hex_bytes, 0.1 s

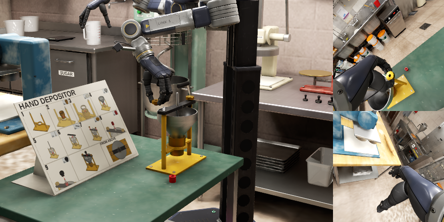R -312 222 2275, 0 100 0, -97 0 -25, 96, tips 15 -12 123, 21 106 124, 4 106 125, -13 107 122, -28 104 102. L -32 390 1584, 0 100 -1, -78 0 62, 23, tips 15 -29 124, 23 -67 125, 6 -66 125, -10 -43 55, -22 -42 51. Base. Camera 1419, 0 26 97, 100 0 0

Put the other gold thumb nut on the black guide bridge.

7FE7F97FD80080080000080080080080080080080080080080080080080080080079D7E07FE7F17F87EAEA9800800800800800800800800800800800800800800800800800800
